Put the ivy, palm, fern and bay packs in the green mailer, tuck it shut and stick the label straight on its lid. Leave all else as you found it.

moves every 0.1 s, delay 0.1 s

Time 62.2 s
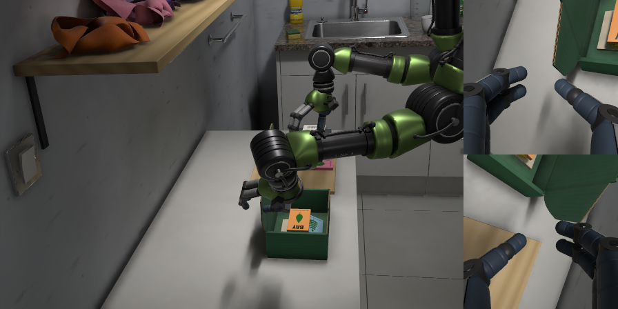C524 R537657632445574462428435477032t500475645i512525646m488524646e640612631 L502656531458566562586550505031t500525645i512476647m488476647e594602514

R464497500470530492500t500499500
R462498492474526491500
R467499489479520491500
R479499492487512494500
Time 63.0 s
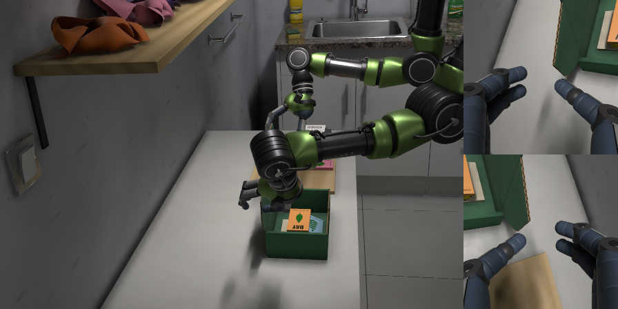C524 R521656630438567458421450536033t500475645i512524646m488524646e624613635 L502656531458566562586550505031t500525645i512476647m488476647e595602514

R499502492500502499500t500503500i500496500m500496500 L504502508500498499500t500496500i500504500m500504500
R498504483499504498500t500504500m500495500 L506504516500496497500t500498500i500502500m500502500
R497506477499504498500t500504500i500495500 L508506522500496497500t500494499i500505499m500505499
R496506476t500501500i500499500m500499500 L508506522t500499500i500501500m500501500
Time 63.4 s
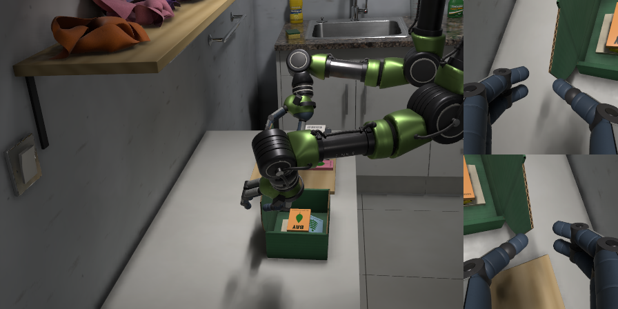C524 R520657626438567459422451538027t500477645i512521646m488521647e625613635 L503657535458567561587548507027t500522645i512479647m488479647e596602515

R496506477500501500500t500504499i500496499m500496499 L507506522t500497499i500503499m500503499
R496506479t500501500i500499500m500499500 L506505520t500498500i500502500m500502500
R497504486t500503499i500497499m500497499 L504504514t500497501i500504501m500504501
Rt500503501i500496501m500496501 L502502507t500497501
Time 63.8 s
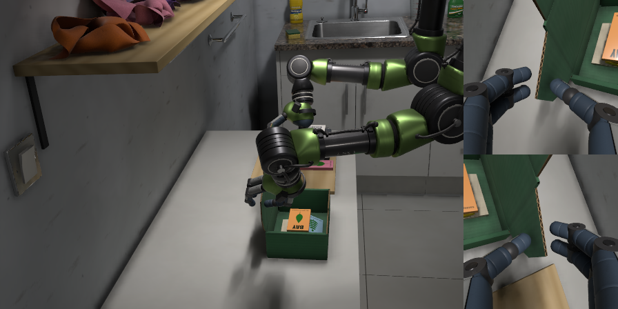C524 R519660618438568460422452540021t500480645i512518646m488518646e625613634 L505659542458568560588547508020t500519645i512482646m488482646e598604518

Lt500496500i500504500m500504500
Rt500503501i500496501m500496501 Lt500495500i500506500m500506500
Rt500505500i500495500m500494500 Lt500495500i500506500m500506500
Rt500505500i500494500m500494500 L501499500500499500500t500495500i500506500m500506500
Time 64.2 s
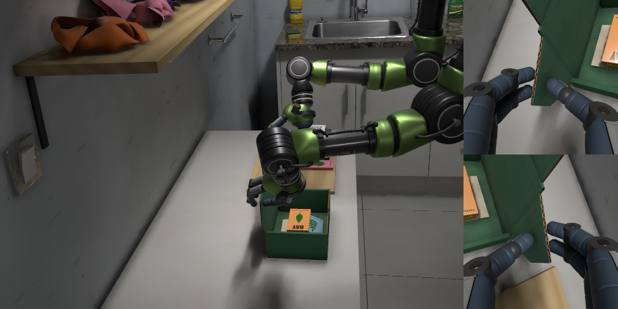C524 R518660617438568460422452540014t500484646i512514647m488514647e625613634 L505660543458568560588547508011t500514646i512487647m488487647e598604519

R502499499500502500500t500505500i500494500m500494500 L502499500500497499500t500495500i500506500m500506500
R503499499499505499500t500505500i500494500m500494500 L503499500500495498500t500499500i500506500m500506500
R504499498498509497500t500501499i500496499m500497499 L505499500500492497500t500498499i500503499m500501499
R506499497497512496500t500503498i500497498m500497498 L507499500500488496500t500495497i500504497m500503498
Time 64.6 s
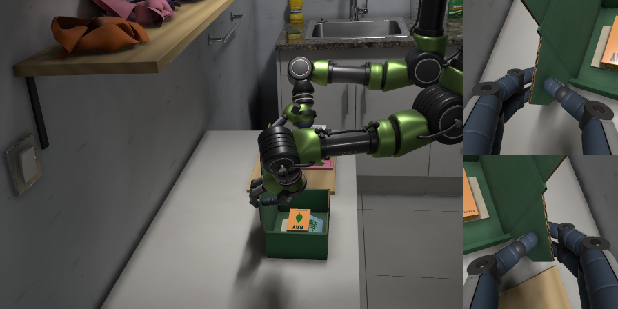C524 R519660617437568462423453543003t500488646i512509648m488508647e626613634 L505660543456568559588546512003t500512646i512491648m488492648e599604519

R507499496497515495500t500507497i500495497m500495497 L508499501501485494500t500491496i500505497m500505497
R508499496496517495500t500509496i500495497m500494497 L509498501502483494500t500491496i500505497m500507497
R508499495495519495500 L510499502502481493500
R508499494494520495500t500507497m500493497 L510499502502480493500
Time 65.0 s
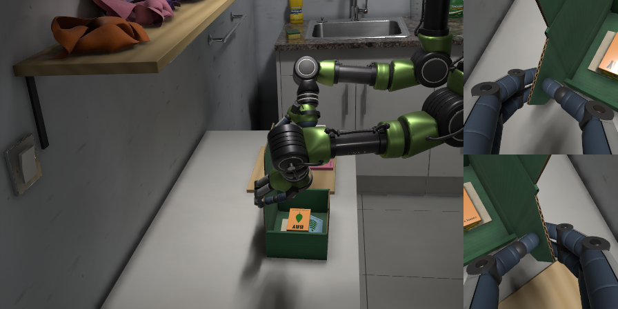C524 R521660616435571471430459558001t500490645i512507646m488508647e630613633 L507660543451571551587540529001t500510645i512493646m488491647e604606520

R508499493494521496500i500496499m500492497 L511499503503480493500m500508496
R508499492493521496500m500491496 L511499504504479493500i500504499m500509496
R507499491493521496500 L510499506505479493500
R506499490492521496500 L510499507505479493500t500495498m500511495
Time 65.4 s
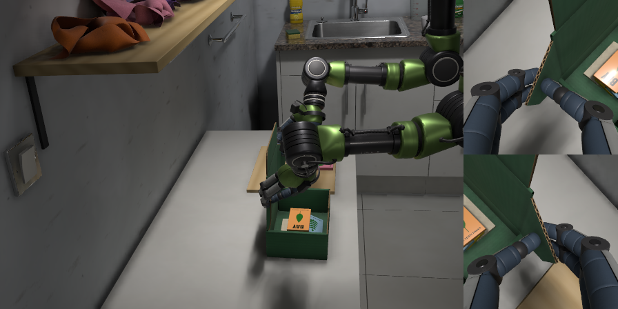C524 R524660615434573483445468577000t500491644i512507646m488510647e636612633 L511660544446574540580531552000t500508644i512493646m488490647e612609521

R505499490492520497500t500504499m500489495 L509499507505479494500
R505499490492520498500 L509499507506479494500
R504499490492521498500 L509499508506479494500
R504499489492521499500 L508499508506480495500
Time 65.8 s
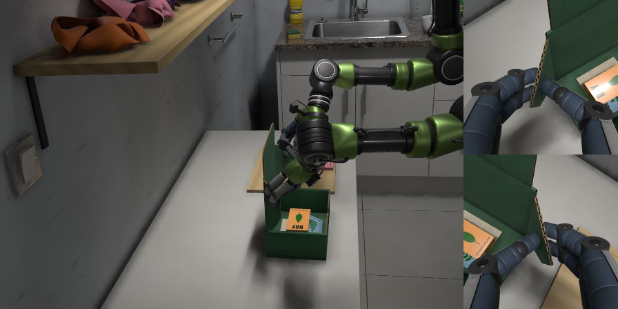C524 R525660612435575493465478591000t500491644i512507646m488508646e641612634 L513660546442576530566521572000t500508644i512492646m488491646e619611522

R503499489492521499500i500494497m500492497 L507499508507480496500
R503499489492521500500 L507499509507479496500i500506497m500508497
R501499490492520500500 L506499509507480496500
R501499491492519501500 L506499509507481497500
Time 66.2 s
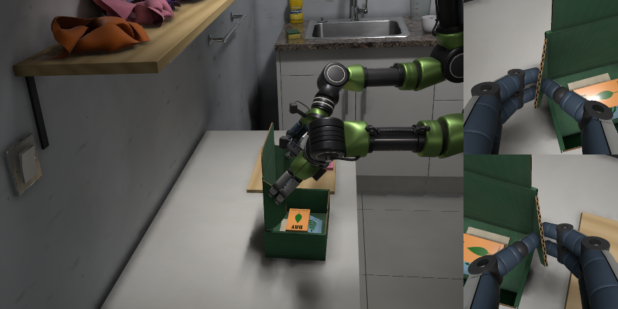C524 R527660609436577503490488599000t500491644i512507646m488507646e646611635 L515660548440577521546511588000t500508644i512492646m488492646e626612523

R500499491493518501500 L504499508506482498500
R500499491493516502500 L504499507506483498500
R499499492495515502500 L503499507505485499500
R499499494496513502500 L503499506504487500500
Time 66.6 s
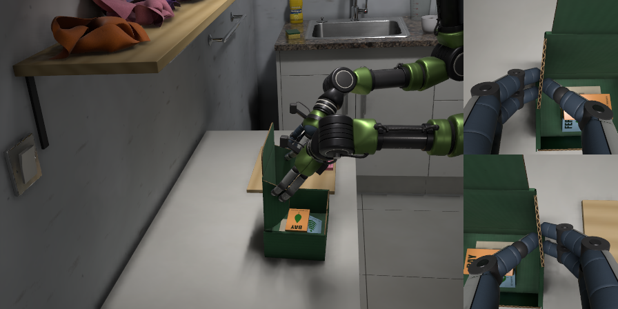C524 R527660606437577510511496599000t500491645i512507646m488507646e647611638 L516660551439578514526503597000t500508644i512492646m488493646e632612524

R499499495498511501500 L502499506503489500500
R499499496499509501500 L501499505501491500500
L501499503501494501500
L501499502500497501500m500506498
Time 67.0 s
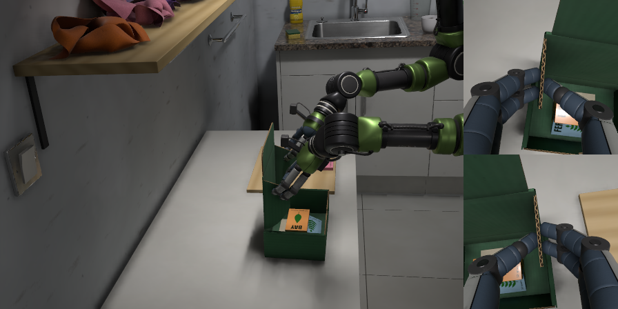C524 R526660604439577516525499597000t500491645i512507646m488507646e647611639 L517660553438578508513500599000t500509644i512492646m488493645e635613524

R500499499i500495498m500494498
hold
R500499499500500500500
hold
hold
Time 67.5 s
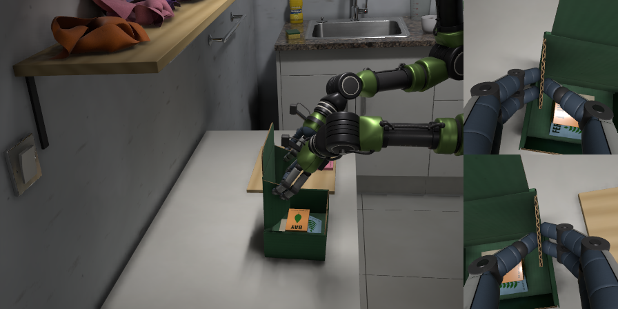C524 R526660604439577517526500597000t500491645i512507646m488507646e647611639 L517660553437578507511500599000t500509644i512492646m488493646e636613524

R501499500
Rt500507497i500493497m500493497 L501500500500501501500t500493497i500507497m500507497
R505502498499498502500t500509496i500492497m500492497 L504502498501502504500t500491496i500509496m500508496
R509505497498496504500i500491496 L508505496502502509500m500509497
R515508496497494506500t500510495m500491496 L514508495503503513500
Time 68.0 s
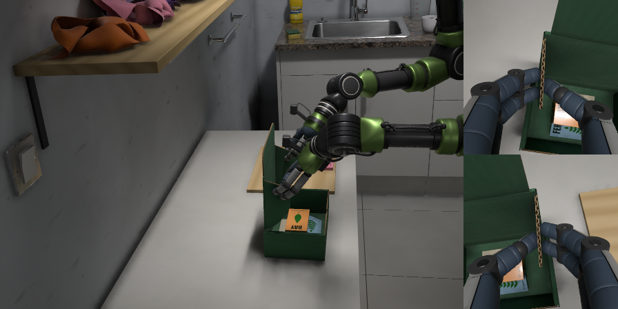C524 R527660604438577516525500597000t500491644i512507646m488506646e647611640 L517660553435576508512500599000t500508644i512492646m488493645e637613524

R519510496497492507500 L518511495504503515500m500508497
R522512496496491507500 L521513495504503516500
R521515496496490507500t500509496 L521516495504502517500
R520518496496490507500 L520518495505502517500
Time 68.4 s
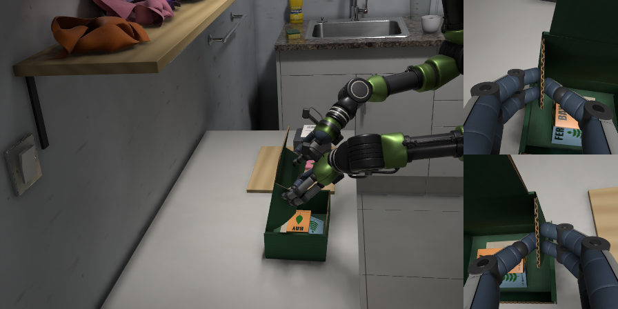C524 R533663603431572506515506599000t500491644i512507645m488506646e654609641 L523664551423563513516498599000t500508644i512492646m488494646e646612523

R518520496495490508500 L519520496505502517500
R517521496495491508500 L517521496505503517500
R515522497495491507500t500507497i500493498m500493497 L515521496504503516500
R512521497496492507500t500503499i500498500m500498499 L512520497504502515500
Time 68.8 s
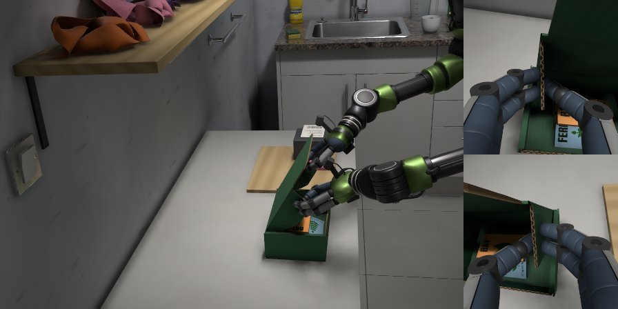C524 R539669602424565494503513599000t500491644i512507645m488506646e661607641 L529670550412545518519497598000t500508644i512492646m488494646e654611523

R509519497496493506500t500499500i500501500m500501500 L509519498504502513500
R507516498496494505500t500498500i500502500m500502500 L507515499503502511500
R505512499497494503500t500500499i500499500m500500499 L505512499502501508500
R508505499498489497500t500499500i500500499m500501500 L503507500501501505500
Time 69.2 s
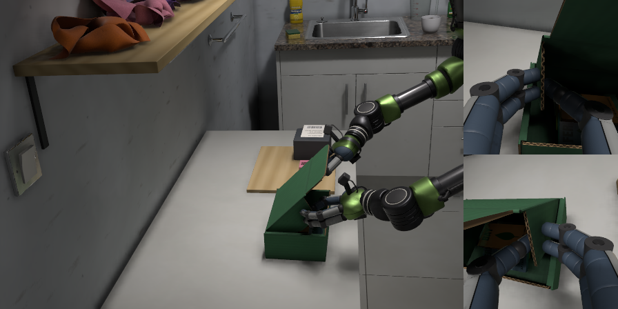C524 R543676601421559485494518598003t500489645i512510646m488509646e662607639 L533675549407529521521496598000t500508644i512492645m488494646e653612524

R512500500498482490500t500494500i500506500m500507500
R519496502499474482500t500484501i500516500m500518500 L501502501
R522495506501469477500t500477501i500527499m500527499
R519493521506470475500t500481500i500524499m500524499
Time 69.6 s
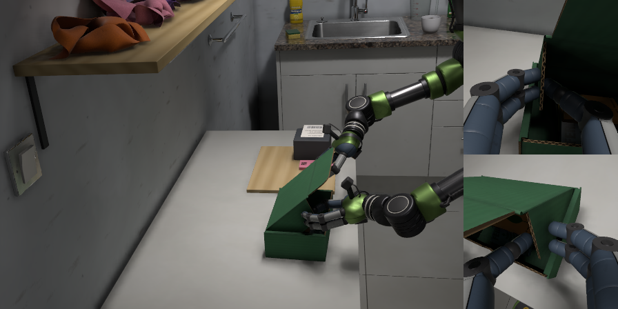C524 R547676600434567466474522594025t500479645i512521646m488520646e660608633 L533676549406526522522496598000t500509644i512493645m488493646e651612524

R512492537511475476500i500512500m500512500
R500491553517486481500t500495500i500502501m500503501
R488491560519496489500t500495500i500502501m500503501
R476489560514504495500t500487500i500510500m500511500
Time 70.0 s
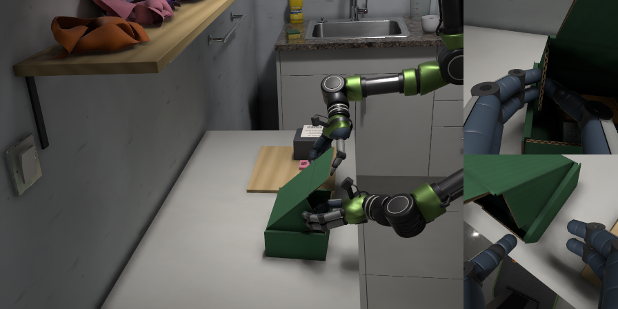C524 R550673613463586464455517588057t500463645i512537646m488537646e647611630 L533677549406526522522496598000t500509644i512494645m488493646e651612524

R467487554505508500500t500480500i500519500m500519500
R458484537488510504500t500475500i500524500m500524500
R452484516474510506500t500476500i500524500m500524500
R450488492467507504500 Li500507498m500510496
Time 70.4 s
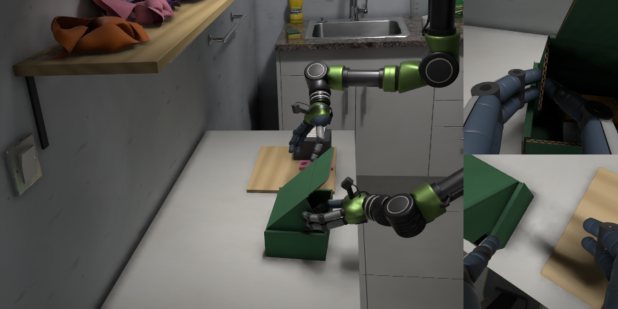C524 R537669629459585467463518591103t500440646i512559647m488559647e635612631 L533677549406526522522496598000t500509644i512494645m488493646e651612524

R452494473469502498500
R460504456481494489500
R468512445493487482500
R475519439503482477500
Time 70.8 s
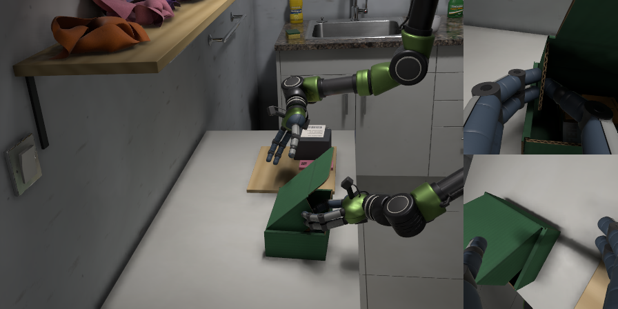C524 R522668618465573441466548581126t500428646i512571647m488571647e616612638 L533677549406526522522496598000t500509644i512493646m488493646e651612524

R480521439507480475500
R485519447508482478500
R489515458507485483500
R495509475505491490500
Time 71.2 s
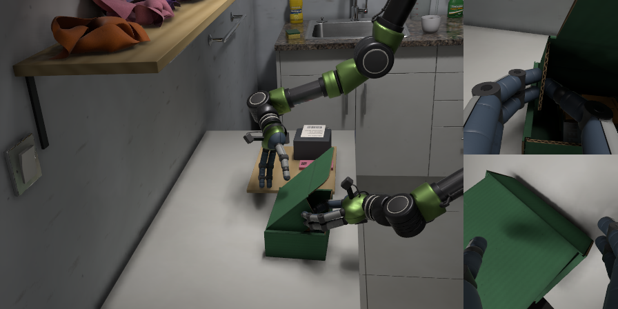C524 R516675597501583444462552577126t500428646i512571647m488571647e590604637 L533677549406526522522496598000t500509644i512494646m488493646e651612524

hold
hold
R502499500500500500500
R501499500
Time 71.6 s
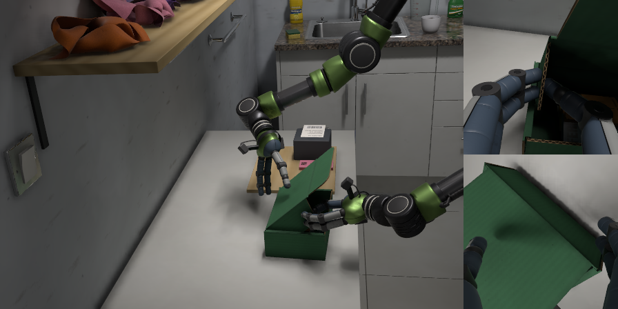C524 R515677593509585447461552576126t500428646i512571647m488571647e580599634 L533677549406526522522496598000t500509644i512494646m488493646e651612524

hold
R501500500500501500500
R506504502499504500500
R512508504498507500500
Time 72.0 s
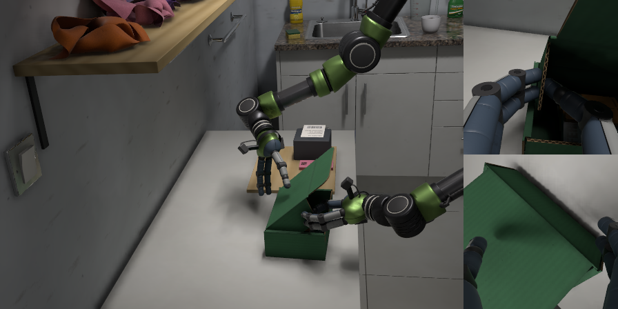C524 R515677593509585447462552576126t500428646i512571647m488571647e580599634 L533677549406526522522496598000t500509644i512494646m488493646e651612524

R513507503
R511504501500502500500 Lt500493497i500505498m500508496
R506501499 Lt500498499i500502499m500503499
R504500499501499500500 Lt500501500i500499500m500499500
